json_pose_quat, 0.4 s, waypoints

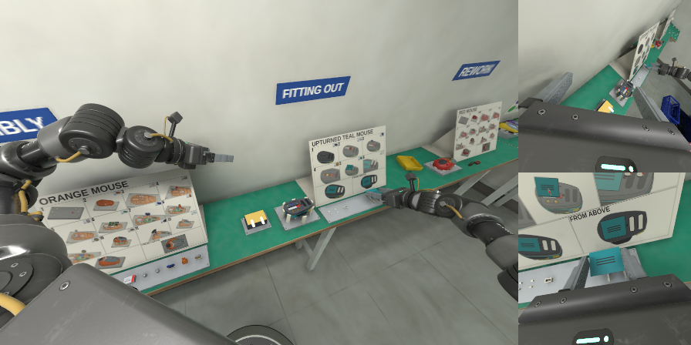R 800 -283 62, 63 53 -57, 64 -77 0, 58. L 503 309 321, 77 -37 -52, -31 -93 21, 110. Base. Camera 129 29 642, 70 26 -66, 35 -94 0
{"right": {"position": [0.800, -0.283, 0.062], "rotation": [0.160, -0.832, -0.300, -0.438], "gripper": 0.058}, "left": {"position": [0.503, 0.309, 0.321], "rotation": [0.169, 0.867, -0.087, 0.461], "gripper": 0.110}, "base": [0.000, 0.000, 0.000]}

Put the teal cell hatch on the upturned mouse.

{"right": {"position": [0.710, -0.152, 0.093], "rotation": [0.152, -0.841, -0.307, -0.419], "gripper": 0.048}, "left": {"position": [0.503, 0.310, 0.321]}}
